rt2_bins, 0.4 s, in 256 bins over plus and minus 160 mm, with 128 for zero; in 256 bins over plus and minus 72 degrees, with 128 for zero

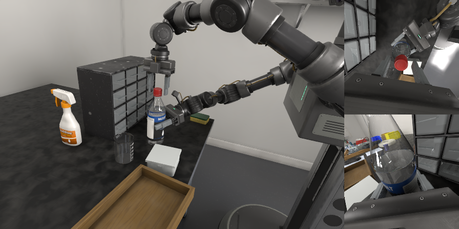R 654 175 97, 61 75 -25, 78 -63 0, 67. L 645 165 239, 0 0 -100, -100 4 0, 56. Camera 355 843 483, 28 -86 -42, -93 -35 8

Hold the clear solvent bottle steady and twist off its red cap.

0 128 128 127 128 128 128 110 129 128 128 128 128 128 238
